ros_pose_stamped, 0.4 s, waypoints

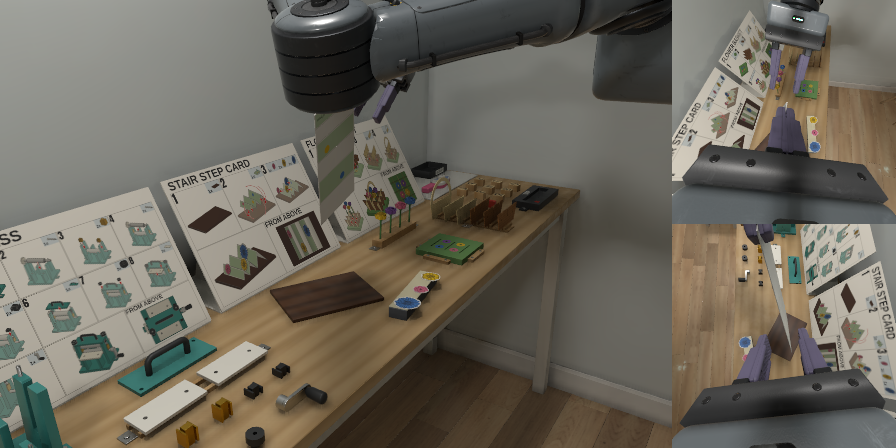R 535 9 1196, 12 62 -78, 97 9 22, 40. L 511 113 1256, 21 -78 -60, -97 -9 -22, 0. Base. Camera -124 979 1396, 57 -74 -35, -80 -60 -3
right_pose: {position: {x: 0.5351, y: 0.0093, z: 1.1960}, orientation: {x: -0.606, y: -0.721, z: -0.293, w: 0.164}}
right_gripper: {position: 0.0400}
left_pose: {position: {x: 0.5109, y: 0.1130, z: 1.2558}, orientation: {x: 0.626, y: -0.638, z: 0.391, w: 0.221}}
left_gripper: {position: 0.0000}
base: {forward: 0.0000, left: 0.0000, turn_left: 0.000}

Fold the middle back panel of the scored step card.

right_pose: {position: {x: 0.5353, y: 0.0104, z: 1.1956}, orientation: {x: -0.603, y: -0.719, z: -0.300, w: 0.172}}
left_pose: {position: {x: 0.5113, y: 0.1131, z: 1.2579}, orientation: {x: 0.625, y: -0.637, z: 0.393, w: 0.221}}
base: {forward: 0.0001, left: 0.0001, turn_left: 0.000}
